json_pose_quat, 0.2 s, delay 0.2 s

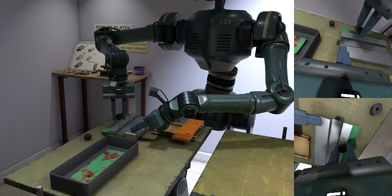R 489 -185 935, -1 0 -100, 64 -76 0, 23. L 522 -92 919, 18 -83 -52, -98 -20 -2, 0. Base. Camera 1254 423 1271, -81 -52 -26, -54 84 1
{"right": {"position": [0.489, -0.185, 0.935], "rotation": [0.000, 0.939, 0.343, -0.003], "gripper": 0.023}, "left": {"position": [0.522, -0.092, 0.919], "rotation": [0.303, 0.672, -0.555, 0.386], "gripper": 0.000}, "base": [0.000, 0.000, 0.000]}

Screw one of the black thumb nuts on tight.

{"right": {"position": [0.500, -0.183, 0.930], "rotation": [-0.001, 0.939, 0.343, -0.004], "gripper": 0.000}, "left": {"position": [0.520, -0.089, 0.893], "rotation": [0.293, 0.684, -0.562, 0.361]}}
